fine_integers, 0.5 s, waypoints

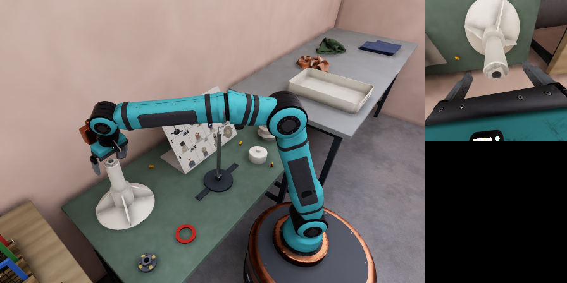R 729 446 258, 26 0 -97, 0 100 0, 110. Base. Camera 28 799 921, 44 -63 -64, -82 -57 0
72881,44619,25811,-5,28826,10,11000,0,0,0

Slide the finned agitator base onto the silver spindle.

72888,44604,23974,-10,28827,13,11000,5,-28,-1
